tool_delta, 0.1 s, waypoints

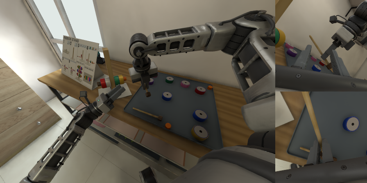R 39 290 361, 17 96 21, 96 -21 19, 7. L -82 280 334, 72 -35 60, 47 -39 -79, 46. Base. Head -23 42. Camera 415, 0 67 74, 100 0 0

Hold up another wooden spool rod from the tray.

R529491472502513533493 L500501499500499500500 B500500500 E499500
